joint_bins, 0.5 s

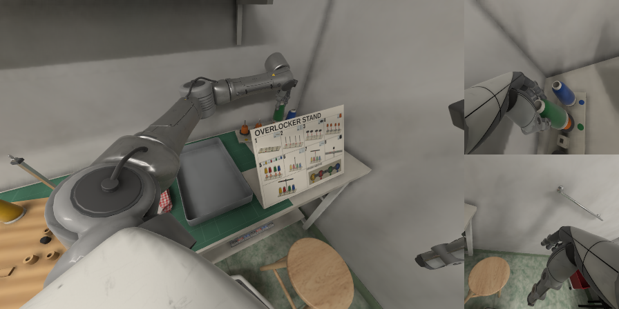R joints 133 59 -93 134 -68 102 -31, 349 -161 322, 0 0 -100, 54 -84 0, 104, tips 9 -10 133, 25 112 135, 7 113 135, -11 113 131. L joints 74 50 -61 69 62 -63 37, 859 323 173, 1 2 -100, -100 -1 -1, 38, tips 14 -23 134, 26 -78 135, 6 -77 136, -11 -47 60. Torso joints 651. Base. Camera 120 52 553, 56 45 -70, 62 -78 0

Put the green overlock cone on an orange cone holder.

128 128 128 128 128 128 128 255 128 128 128 128 128 128 128 128 128 128 128 128 117 124 127 127 119 138 132 56 128 128 128 128 128 128 128 128 128 128 128 128 128 128 128 128
